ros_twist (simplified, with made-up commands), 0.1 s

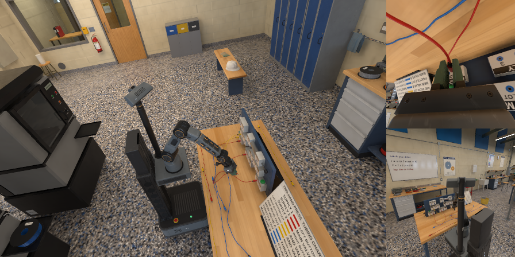R 495 -246 114, 35 -20 -92, 49 87 0, 12. Base. Camera 216 -1064 1327, 4 76 -65, 97 -19 -15

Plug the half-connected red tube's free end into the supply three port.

twist: {linear: {x: 0.156, y: 0.157, z: -0.064}, angular: {x: 0.05, y: 0.01, z: 0.71}}
gripper: {position: 0.000}
cmd_vel: {linear: {x: 0.000, y: 0.000}, angular: {z: 0.00}}
